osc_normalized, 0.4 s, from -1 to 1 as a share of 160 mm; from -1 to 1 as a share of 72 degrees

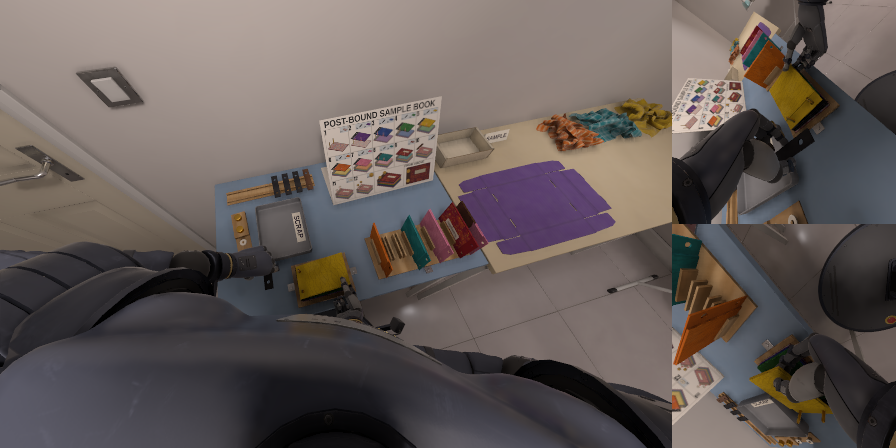R 259 24 66, 84 52 -16, -2 -27 -96, 8, tips 15 35 124, 22 58 125, 8 58 125, -10 40 63, -20 38 55. L 231 248 97, 15 8 -98, -47 88 0, 10, tips 15 -29 124, 16 -65 125, 7 -43 68, -10 -41 61, -21 -41 55. Base. Head 13 63. Camera 111 15 735, 44 10 -89, 23 -97 0

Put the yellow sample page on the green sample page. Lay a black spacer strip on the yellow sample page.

[0.011, -0.055, -0.001, 0.000, 0.000, 0.000, 0.64, 0.000, -0.012, 0.002, 0.010, 0.013, 0.001, -0.007, 0.007, 0.002, 0.001, -0.001, 0.014, -0.002, 0.006, 0.029, 0.000, 0.000, 0.000, 0.000, 0.000, 0.000, 1.00, 0.000, 0.000, 0.000, 0.000, 0.000, 0.000, 0.000, 0.000, 0.000, 0.000, 0.000, 0.000, 0.000, 0.000, 0.000, 0.000, 0.000, 0.000, 0.000, 0.000]
